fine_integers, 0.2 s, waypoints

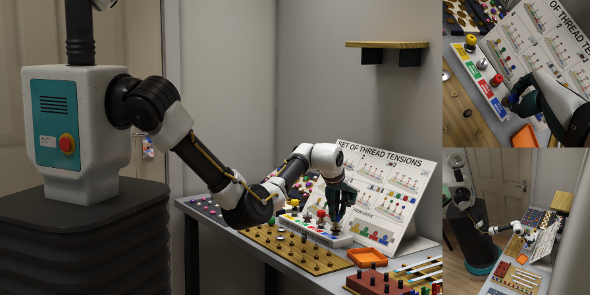R 558 -428 88, 0 0 -100, 100 -8 0, 19, tips 15 29 125, 23 62 125, 7 63 126, -10 42 56, -22 42 51. Base. Camera -954 -917 617, 85 49 -20, 50 -87 -1
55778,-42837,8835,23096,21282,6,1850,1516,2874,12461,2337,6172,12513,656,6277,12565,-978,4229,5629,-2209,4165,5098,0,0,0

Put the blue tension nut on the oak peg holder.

55779,-42848,8842,23134,21248,19,351,1525,3842,12228,2288,5852,12417,628,5768,12374,-989,4185,5662,-2155,4173,5171,10,-2,0
